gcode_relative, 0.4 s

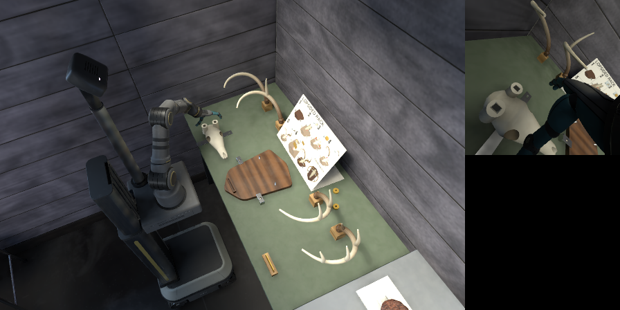R 387 381 147, 0 0 -100, 100 0 0, 81, tips 13 -31 89, 18 110 90, 3 110 91. Base. Camera 151 -884 1460, 16 59 -79, 92 -38 -9

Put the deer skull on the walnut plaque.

G91 G1 X-0.1 Y2.5 Z-23.1 A0.1 B0.1 C-0.3 S80.6
